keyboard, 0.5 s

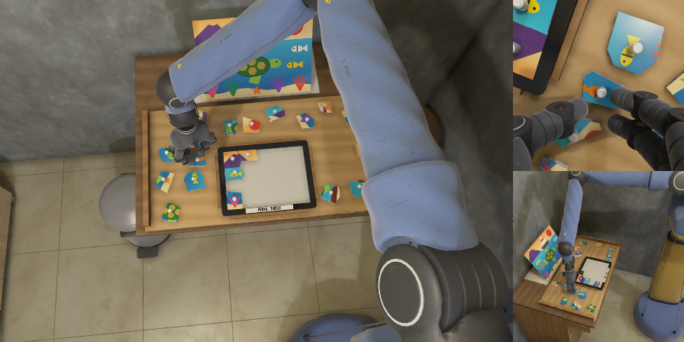R -190 1284 542, 0 100 0, -90 0 -43, 21, tips 0 -22 177, 15 21 178, -15 21 178. Base. Camera 1348, 0 94 35, 100 0 0

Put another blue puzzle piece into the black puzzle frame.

> f19 s3 x19 thumb 0 6 0 index 0 -5 0 middle 0 -5 0
